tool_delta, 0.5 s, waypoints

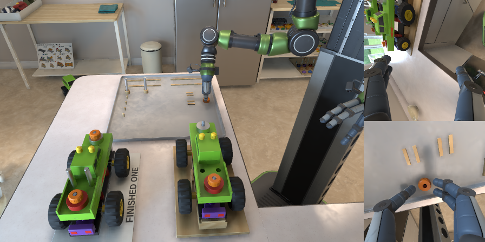R 102 610 944, 1 100 3, 11 -3 99, 34, tips 0 -26 145, 12 25 146, -12 25 147. L 426 467 534, -66 72 -23, 68 69 23, 126, tips 0 75 145, 12 -74 147, -12 -74 147. Base. Camera 1567, 0 63 78, 100 0 0

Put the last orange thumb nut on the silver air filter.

R497498522500500500501t500499500i500500500m500500500 L500500500 B500500500
